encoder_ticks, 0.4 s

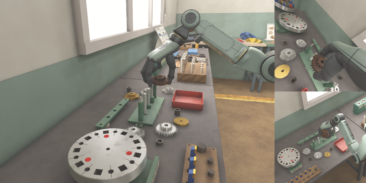R joints 8 10 112 23 -91 -33, 587 27 140, 0 0 -100, 85 53 0, 62, tips 19 16 149, 30 99 150, 8 96 149, -14 51 67. Torso joints 743. Base. Camera 417 767 395, 32 -87 -37, -94 -34 -1
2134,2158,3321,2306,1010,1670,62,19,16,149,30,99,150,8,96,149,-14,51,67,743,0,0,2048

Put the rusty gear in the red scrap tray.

2299,2123,3337,2435,903,1435,48,23,54,140,29,76,147,8,78,145,-14,51,68,743,0,0,2048
